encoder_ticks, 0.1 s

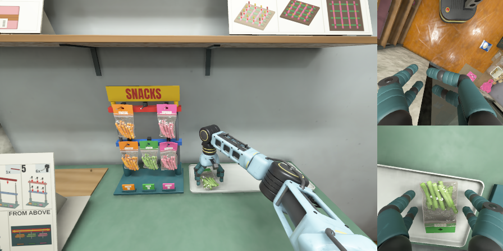R joints 64 52 -54 61 72 -101 -63, 531 -435 37, -10 4 -99, 39 92 0, 91, tips 18 -54 131, 19 54 131, -19 54 131, -19 -54 131. L joints 82 103 -61 104 98 -115 2, 301 522 207, -10 -1 -100, -100 1 10, 18, tips 19 -15 116, 19 -49 131, -19 -43 131, -19 -7 118. Torso joints 634. Base. Head -34 24. Camera 129 -51 548, 76 -51 -41, -56 -83 0
2781,2636,1439,2745,2862,895,1328,91,18,-54,131,19,54,131,-19,54,131,-19,-54,131,2982,3223,1350,3232,3163,737,2073,18,19,-15,116,19,-49,131,-19,-43,131,-19,-7,118,634,0,0,2048,1661,2322

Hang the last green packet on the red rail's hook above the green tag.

2763,2634,1438,2742,2859,916,1326,92,18,-54,131,19,54,131,-19,54,131,-19,-54,131,2982,3223,1350,3232,3163,737,2073,18,19,-14,116,19,-48,132,-19,-43,132,-19,-7,118,634,0,0,2048,1662,2322
